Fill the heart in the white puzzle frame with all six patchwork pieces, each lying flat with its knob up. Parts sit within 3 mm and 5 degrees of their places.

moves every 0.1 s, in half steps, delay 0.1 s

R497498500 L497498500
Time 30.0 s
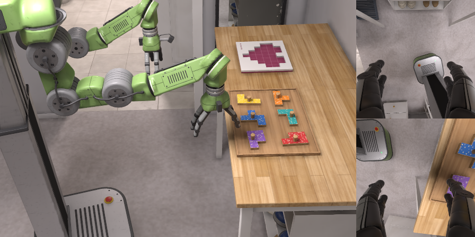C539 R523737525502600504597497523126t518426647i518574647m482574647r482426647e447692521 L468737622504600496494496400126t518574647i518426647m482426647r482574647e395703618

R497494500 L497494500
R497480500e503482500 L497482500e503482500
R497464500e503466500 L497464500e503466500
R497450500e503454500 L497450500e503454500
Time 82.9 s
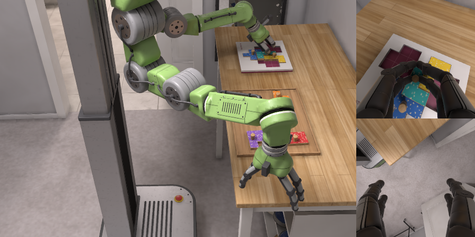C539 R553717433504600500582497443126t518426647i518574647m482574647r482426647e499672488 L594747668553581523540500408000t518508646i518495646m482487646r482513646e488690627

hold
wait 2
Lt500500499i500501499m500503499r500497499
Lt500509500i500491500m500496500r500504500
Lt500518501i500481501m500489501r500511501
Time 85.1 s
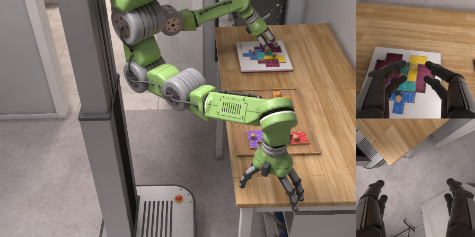C539 R553717433504600500582497443126t518426647i518574647m482574647r482426647e499672488 L593735656558582503504501400037t518527646i518473647m482473647r482527646e485687626

L495498460499538499500
L493498462500538500500
L493498462499538501500
L496498462499538501500
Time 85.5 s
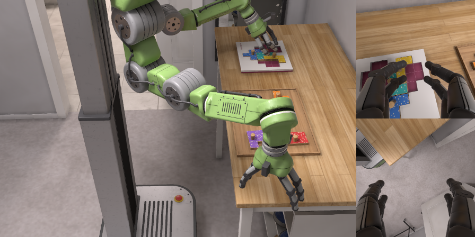C539 R553717433504600500582497443126t518426647i518574647m482574647r482426647e499672488 L592735646556582486475501403037t518527646i518473647m482473647r482527646e485687626

L496500462499538501500
L496498462500536500500
L496498462499536499500
L496498462497538500500
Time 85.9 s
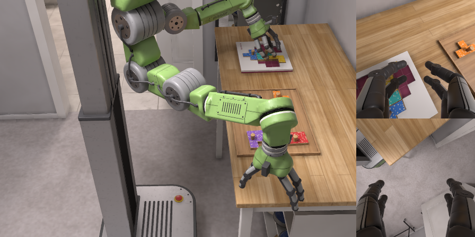C539 R553717433504600500582497443126t518426647i518574647m482574647r482426647e499672488 L591734636549582470447501415037t518527646i518473647m482473647r482527646e489686627

L495498460499538501500
L495498460500538500500
L496500459500538500500
L498500460500536500500
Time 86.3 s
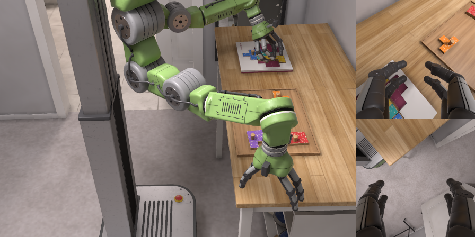C539 R553717433504600500582497443126t518426647i518574647m482574647r482426647e499672488 L591734627538582457425501434037t518527646i518473647m482473647r482527646e494685628

L498498460499536501500
L496498462499538501500
L496498462500538500500
L496500459500538500500
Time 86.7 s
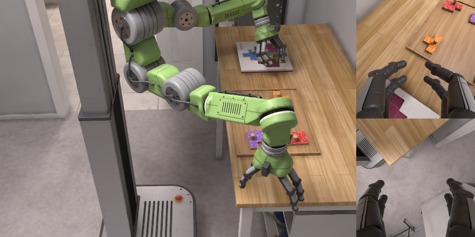C539 R553717433504600500582497443126t518426647i518574647m482574647r482426647e498672488 L590734619526582449411500454037t518527646i518473647m482473647r482527646e499683629

L496498459500538500500
L496498459500536500500
L498498460500536500500
L496500459499538501500
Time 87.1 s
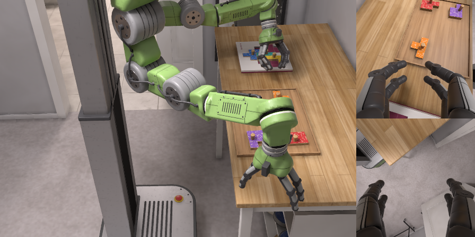C539 R553717433504600500582497443126t518426647i518574647m482574647r482426647e498672488 L589734609511582444402500481037t518527646i518473647m482473647r482527646e507681628

L496500459497538500500
L498500460499536499500
L496500459500536500500
L496500459500536500500
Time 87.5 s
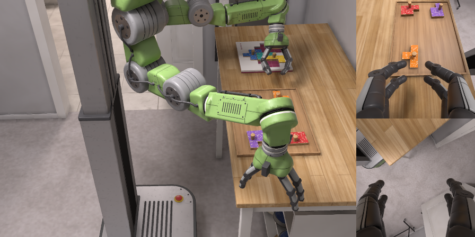C539 R553717433504600500582497443126t518426647i518574647m482574647r482426647e498672488 L588735599493582443401500513037t518527646i518473647m482473647r482527646e517678625

L496500459500538500500
L496502459500538500500
L496502459501536499500
L496502462501534499500
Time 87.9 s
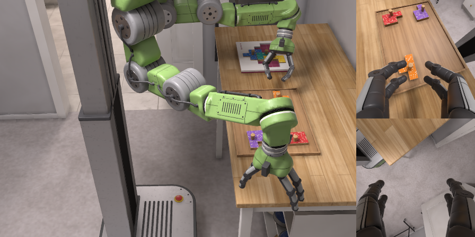C539 R553717433504600500582497443126t518426647i518574647m482574647r482426647e498672488 L588735589477582447408500540037t518527646i518473647m482473647r482527646e526674620

L498502469499528499500
L497504477499520499500
L496504484500514500500
L496504493500508500500
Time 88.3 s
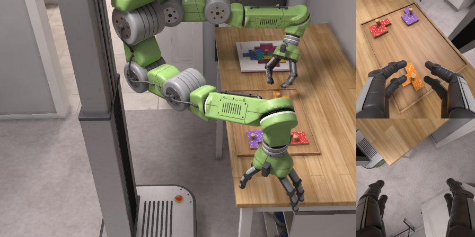C539 R553717433504600500582497443126t518426647i518574647m482574647r482426647e498672488 L587736583468582452417500556037t518527646i518473647m482473647r482527646e531673617

L496508499
L499510501
L499508501
hold
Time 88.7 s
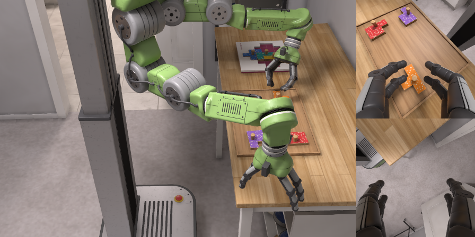C539 R553717433504600500582497443126t518426647i518574647m482574647r482426647e498672488 L587738582466582453419500559037t518527646i518473647m482473647r482527646e532673616

L497500503
hold
hold
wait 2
L497514500t500496500i500505500m500505500r500495500
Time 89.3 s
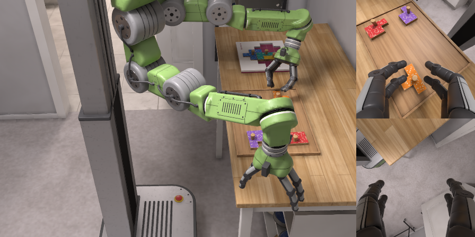C539 R553717433504600500582497443126t518426647i518574647m482574647r482426647e498672488 L587739582466582453419500559037t518527646i518473647m482473647r482527646e532673616

L497528500
L499534499t500496500i500505500m500505500r500495500
L500530500t500496500i500505500m500505500r500495500
L499524501t500496500i500505500m500505500r500495500
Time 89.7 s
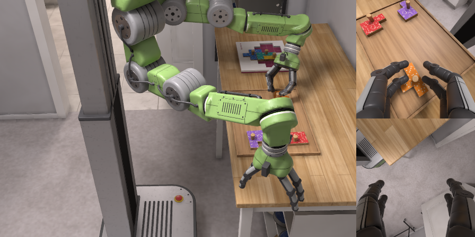C539 R553717433504600500582497443126t518426647i518574647m482574647r482426647e498672488 L587745582466582454419500559028t518522646i518478647m482478647r482522646e533675616

L497514503t500496500i500505500m500505500r500495500
Lt500496500i500506500m500505500r500495500
Lt500496500i500506500m500505500r500495500
Lt500496500i500506500m500505500r500495500
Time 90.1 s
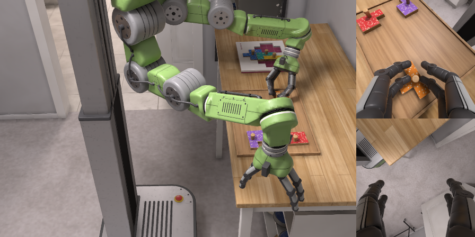C539 R553717433504600500582497443126t518426647i518574647m482574647r482426647e498672488 L587748582466582453419500559015t518517646i518485647m482484647r482515647e533677616

Lt500496501i500506500m500505500r500495500
Lt500496501i500506500m500506500r500495500
Lt500496501i500506500m500501500r500500499
Lt500494499i500506499m500500499r500500499
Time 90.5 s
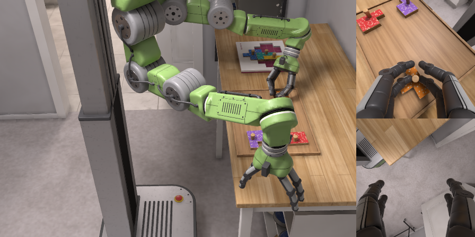C539 R553717433504600500582497443126t518426647i518574647m482574647r482426647e498672488 L587748582466582454419500559005t518512647i518491647m482487648r482514648e533677616

Lt500494500i500504500
Lt500494500
Lt500494497i500509495m500511496r500490496
Lt500494496i500511494m500513496r500488496
